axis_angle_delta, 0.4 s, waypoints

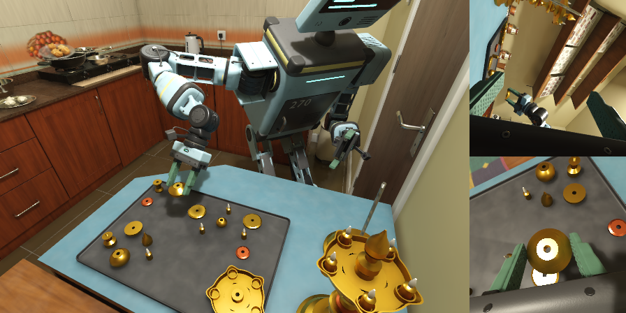R 310 -593 123, 34 -54 -77, -85 -52 -1, 57. L 348 -37 122, 53 -82 21, 2 26 96, 110. Base. Camera 858 -633 578, -77 31 -56, 38 93 -1

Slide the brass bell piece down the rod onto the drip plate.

right position: 10.3 9.2 4.9; rotation: -0.01 -0.01 1.00 15.0; gripper: 4.7
left position: 0.0 0.0 0.0
base: 0.0 0.0 0.0
